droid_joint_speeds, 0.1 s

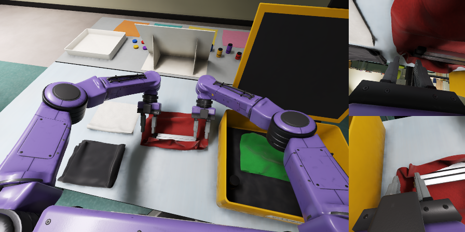R joints 79 11 79 52 -5 -139 -83, 454 -74 51, -74 1 -67, 1 100 0, 37. L joints 90 18 59 59 0 -130 -101, 458 157 51, -74 1 -67, -2 -100 0, 37. Torso joints 677. Base. Head 6 54. Camera 123 7 643, 58 6 -81, 10 -100 0

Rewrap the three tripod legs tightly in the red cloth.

[0.12, 0.06, 0.17, 0.11, -0.55, 0.28, -0.15, 0.61, 0.16, 0.08, 0.13, 0.11, -0.47, 0.36, -0.17, 0.61, 0.000, 0.000, 0.000, 0.00, 0.00, 0.00]
